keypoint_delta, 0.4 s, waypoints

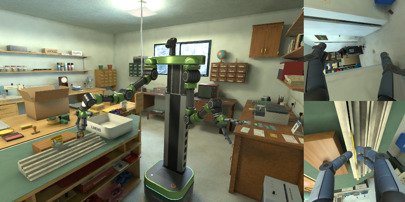R -517 460 1079, -8 96 -27, 82 -9 -56, 8, tips 0 -13 145, 12 12 147, -12 12 146. L 504 391 897, 30 31 -90, -10 95 29, 126, tips 0 75 145, 12 -74 147, -12 -74 147. Base. Camera 587, 0 22 98, 100 -1 0

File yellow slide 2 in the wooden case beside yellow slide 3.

R500507500506499495493501504t500505500i500493500m500494500 L500500500 B500500500
